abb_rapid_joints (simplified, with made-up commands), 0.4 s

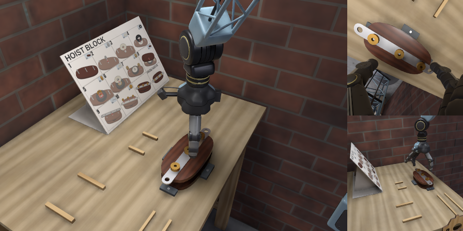R joints -51 38 -40 122 44 35 24, 576 168 119, 1 0 -100, 70 -71 1, 119, tips 0 -74 176, 30 124 157, 0 68 178, -30 119 162. Torso joints 621. Camera 160 645 688, 56 -54 -63, -68 -73 2
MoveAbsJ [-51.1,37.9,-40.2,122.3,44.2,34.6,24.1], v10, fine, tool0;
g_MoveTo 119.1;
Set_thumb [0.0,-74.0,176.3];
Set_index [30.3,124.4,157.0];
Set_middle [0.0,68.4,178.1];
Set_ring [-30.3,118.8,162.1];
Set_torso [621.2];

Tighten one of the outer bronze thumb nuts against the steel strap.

MoveAbsJ [-45.0,36.7,-35.0,122.3,40.4,32.2,8.3], v80, fine, tool0;
g_MoveTo 91.5;
Set_thumb [0.0,-62.7,176.4];
Set_index [30.3,123.9,157.0];
Set_middle [0.0,50.5,178.1];
Set_ring [-30.3,124.4,156.5];
